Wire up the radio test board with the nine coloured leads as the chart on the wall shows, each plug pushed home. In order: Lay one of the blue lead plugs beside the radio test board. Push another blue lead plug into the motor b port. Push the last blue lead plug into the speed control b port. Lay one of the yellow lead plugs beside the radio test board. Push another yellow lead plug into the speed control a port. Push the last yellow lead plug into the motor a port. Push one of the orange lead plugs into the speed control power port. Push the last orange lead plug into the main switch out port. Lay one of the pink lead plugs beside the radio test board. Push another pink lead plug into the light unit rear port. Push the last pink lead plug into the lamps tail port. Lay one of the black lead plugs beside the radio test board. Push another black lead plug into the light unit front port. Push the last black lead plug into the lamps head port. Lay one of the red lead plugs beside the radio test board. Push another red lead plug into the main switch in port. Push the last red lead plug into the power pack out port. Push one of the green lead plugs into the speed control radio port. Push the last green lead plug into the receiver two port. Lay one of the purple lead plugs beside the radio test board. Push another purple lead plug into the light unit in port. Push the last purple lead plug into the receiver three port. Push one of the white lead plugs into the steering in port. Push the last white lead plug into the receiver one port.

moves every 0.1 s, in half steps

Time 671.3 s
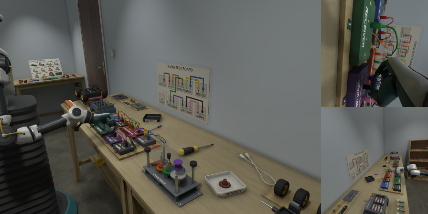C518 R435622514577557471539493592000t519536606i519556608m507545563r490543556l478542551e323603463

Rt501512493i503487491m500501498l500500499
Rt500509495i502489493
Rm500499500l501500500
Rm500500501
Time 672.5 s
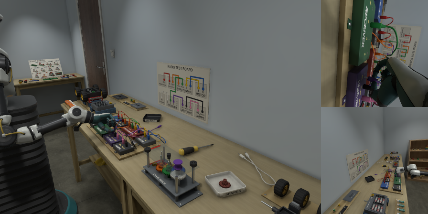C518 R435622514577557471539493592000t517535606i523556608m507545562r490544556l478542551e324603463

R503500501
hold
hold
R509498509t504513493i499487491
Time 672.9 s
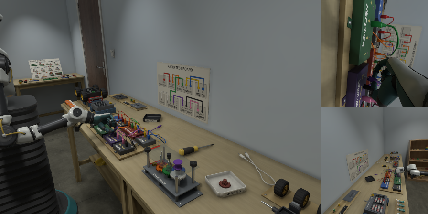C518 R436622513577557471539493592000t517535606i523556607m507545562r490544556l478542551e324603463

R514498515t504516491i500485489l500499500
R513496514t504515492i500485490
Rt503510495i502490494r500500499
R498500501t502513494i503488493
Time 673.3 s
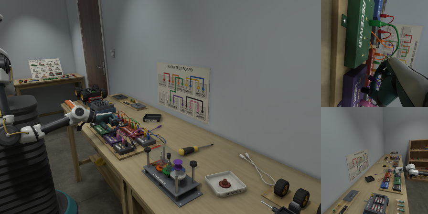C518 R438622515577557471539493592000t519535605i521556608m507545562r490544556l478542551e325604466

R496502500t501512494i500488492
R494502501t502511495
R492500502t503513493
R489500501t503515492i503485490
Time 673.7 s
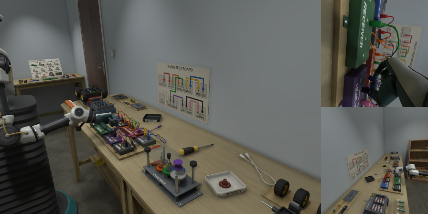C518 R437622515577557471539493592000t519535606i520556608m507545562r490543555l478541550e325604466

R487502502t503518490i503483488
R487500502t503520488i504481486
R488498503t503522486i505480485
R488496503501500502500t502523485i505479483
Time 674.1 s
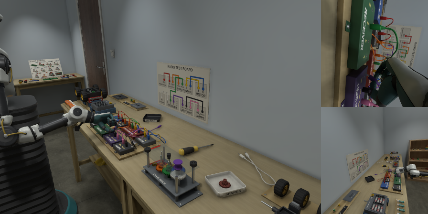C518 R435622515577557471539493592000t520536605i519556607m507545562r490543555l478541550e323604466

R488496503
R490496503
R490496503t502519489i504481487l501501500
R490494503501500502500t501514492i503485490m500500499r500501499l500501499
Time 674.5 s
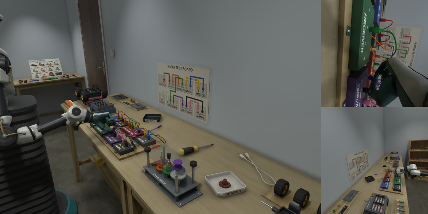C518 R434622516577558472539493592000t520536605i519556607m507545562r490543555l478542550e322604465

R491496504t500510495i502489493
R493496503t501509495
Rm500500501r500499500l501500501
hold
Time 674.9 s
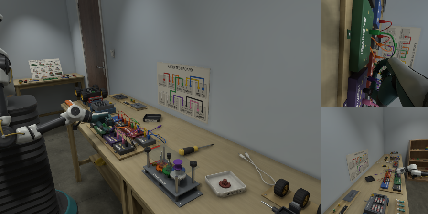C518 R432622516576559472539493592001t519535606i523556608m507545561r490544555l477542550e321604465

hold
R501490502
R500484500
R507478492
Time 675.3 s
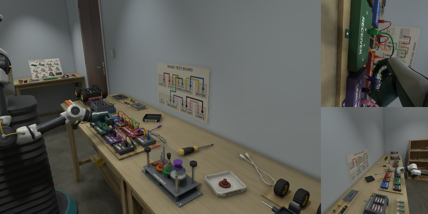C518 R432621516576559472539493592001t519535606i523556608m507545562r490543555l478542550e322604465

R515478484
R514484487
hold
R498496501
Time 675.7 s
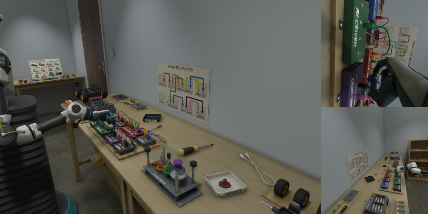C518 R435618513576559472539493592001t519535606i523556608m507545562r490543555l478542550e325601460

hold
hold
Rt503511495i498489492r500500501
R501500502497500495500
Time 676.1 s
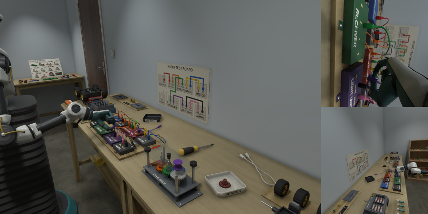C518 R434618513576559472539493592001t519535606i522556607m507545562r490543555l478542550e325601460

R501504506493500486500
R502506508491500477500
R501506511490500474500i501490493
R502506508490500474500
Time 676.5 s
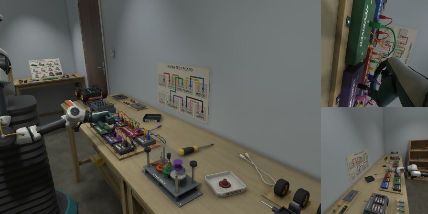C518 R435619514583547469538493592001t520535606i520556607m507545562r490543556l478542551e321604465

R502508508492500473500
R502508508492498479500
R499508507
R500504504
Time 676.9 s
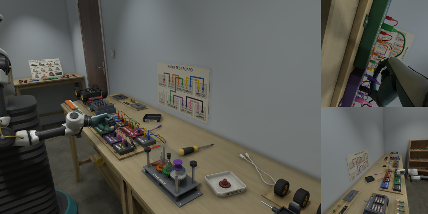C518 R436620516588534468537492593001t520535606i521556607m507545562r490543556l478542551e318606467

hold
Rt503513493i501487491
Rt503516492i501485490
Rt503518490i502483488
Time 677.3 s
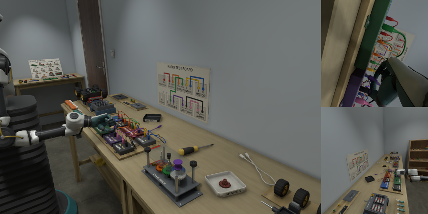C518 R436621516589534468537492593000t520535605i519556607m507545562r490543556l478542551e318606467

Rt502520488i504482487
Rt503522487i505480485
Rt503523486i505479484
hold
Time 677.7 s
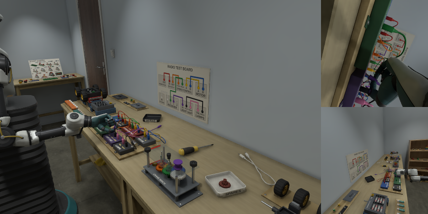C518 R436621516589534468536492593000t520536605i519556607m507545562r490543556l478542551e318606467

R500500500
hold
hold
hold
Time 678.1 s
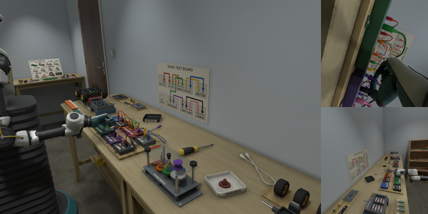C518 R436621516589534468536492593000t520536606i519556607m507545562r490543556l478542551e318606467

R497498495
R497498488
R497498488
hold
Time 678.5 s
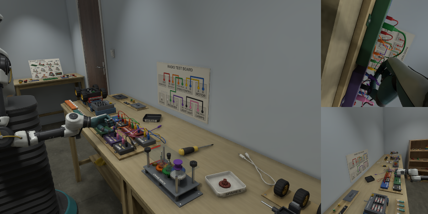C518 R435621514589534468537492593000t522536606i519556607m507545562r490543556l478542551e318605465

Rt500522485i505478483
R498500501
R496500500
R493500499
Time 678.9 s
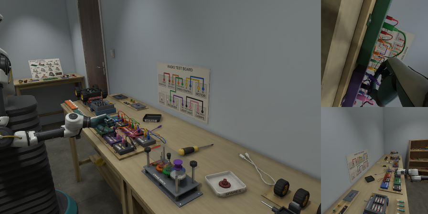C518 R435621514589534468537492593000t521536606i519556607m507545562r490543556l478542551e318605464

R488500499
R488500499
R492498502504500509500
R496494506507500519500
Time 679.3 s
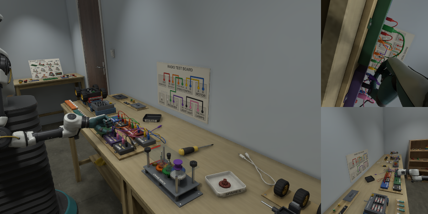C518 R433621513588536468537492593000t521537606i519556608m507545562r490543556l478542551e317604463

R496494511508500525500
R493496514508500527500
R493496512510500526500
R493498512509500524500
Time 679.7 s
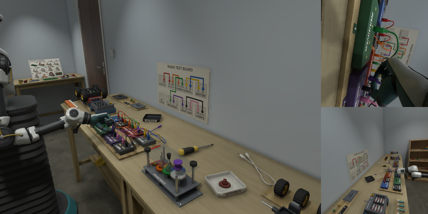C518 R433622515580552471538493592000t518536606i518557608m507545562r490543556l478542551e320605465

R494498510506500517500i506477481
hold
Rt502520487i505479483
Rt501516490i504482486m500500499r500501499
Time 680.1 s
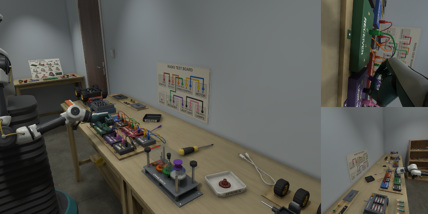C518 R432622516576559472539493592000t519536606i519556608m507545562r490543556l478542551e321604465

Rt501512494i503486490m500500498r500501498l500500499
Rt501508496i503488492m500500499
Rr499500500
R501496502t501509495m500500501l501500501
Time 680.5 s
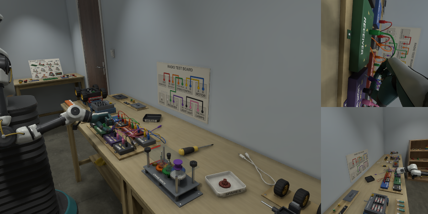C518 R432622516576559472539493592000t519535606i518556608m507545561r490544554l478542550e321604465

hold
hold
hold
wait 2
R498490501
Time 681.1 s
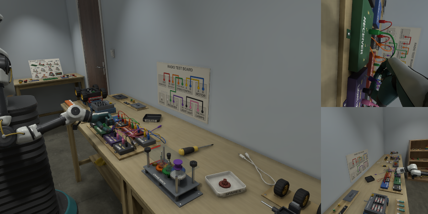C518 R432622516576559472539493592001t519535606i519556608m507545562r489544555l478542551e322604465

R500484500
R507480492
R515478484
R514484487
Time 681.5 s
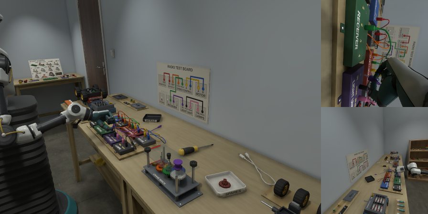C518 R434618514576559472539493592001t519535606i519556608m507545562r489544555l478542551e324602462

hold
hold
hold
hold
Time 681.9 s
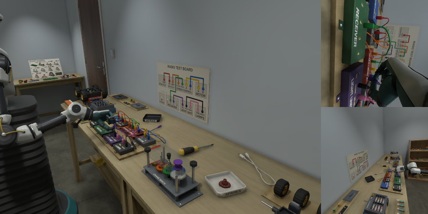C518 R435618514576559472539493592001t519535606i519556608m507545562r489544555l478542551e325601461

hold
hold
Rt499510495m500500501l500499500
R498498501499500498500
R499504503497500490500
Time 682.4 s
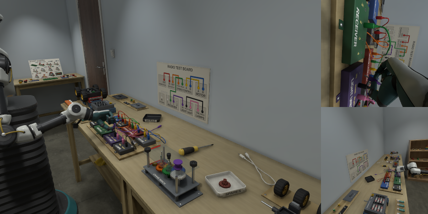C518 R435618514576558472539493592001t518535606i519556608m507545562r489544555l478542551e325601461

R500510504494500483500
R499514507491500477500
R499514507492500479500
R498512505
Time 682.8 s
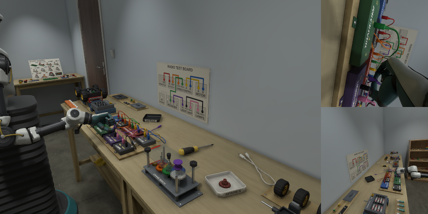C518 R435621514584546469538492592001t518535606i519556608m507545563r489544555l477542551e320605465

R499508503497498495500
hold
R500500500500500500500
Rt502513494i503486490
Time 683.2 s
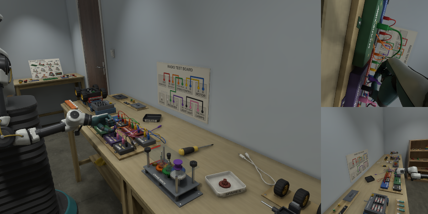C518 R435622514584545470537492592001t517535606i519556608m507545563r489544555l478542551e319605465

Rt502515492i504484488
Rt503518490i505481486
Rt503521487i505479483
Rt504523486i506478481
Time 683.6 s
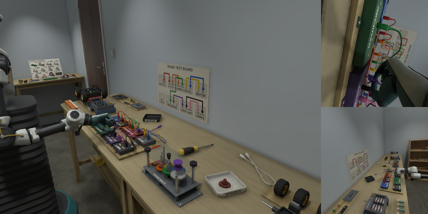C518 R435622514584545470537492592000t517535605i519556608m507545563r489544555l478542551e319605465

R502498504
hold
R500500504
R496500502t503520488i505480483
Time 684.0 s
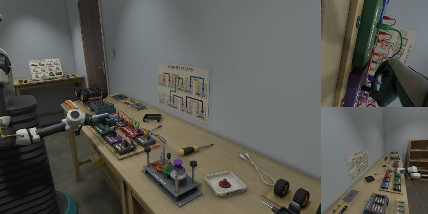C518 R435622515584545470537492592000t517536606i519556608m507545563r489544555l478542551e320605466

R492500502t503522487i505478482
R489500501t503522486
R487502502
R490498503503500505500t503520488i505480483
